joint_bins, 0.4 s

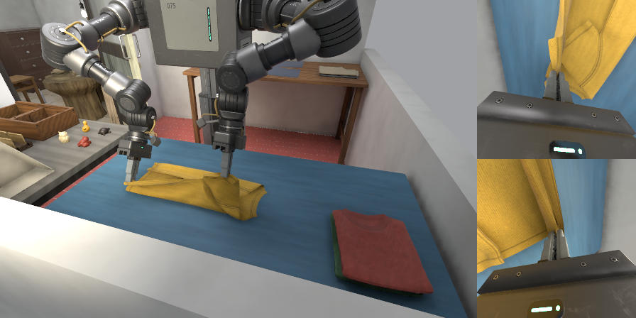R joints 81 2 -126 101 -60 -51 98, 515 -60 45, 59 3 -81, 81 4 59, 4. L joints 90 40 -118 124 -61 -35 77, 470 261 115, 34 -1 -94, -94 3 -34, 3. Torso joints 773. Base. Camera 989 496 527, -79 -29 -54, -34 94 -1

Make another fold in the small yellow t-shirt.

127 124 130 124 124 129 130 0 129 124 129 126 126 130 132 3 128 128 128 128
